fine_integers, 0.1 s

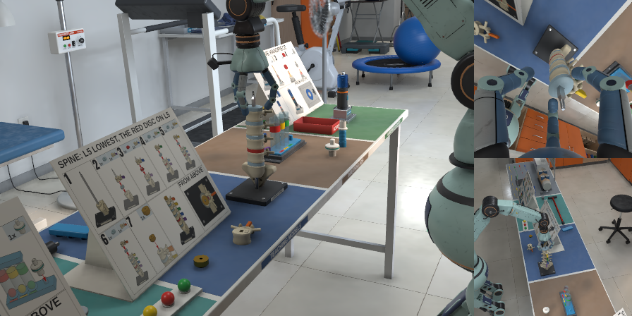R 521 -43 248, 0 -2 -100, 9 -100 2, 65, tips 0 -41 147, 35 20 146, -35 20 146. Base. Camera -124 1202 590, 46 -83 -32, -88 -47 -5
52063,-4274,24785,31195,1429,-91,6543,0,-4073,14670,3505,2039,14641,-3538,2047,14644,0,0,0

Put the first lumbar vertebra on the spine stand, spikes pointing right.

52008,-3979,25385,31195,1429,-92,6824,0,-4273,14670,3705,2139,14641,-3738,2147,14644,-6,0,0
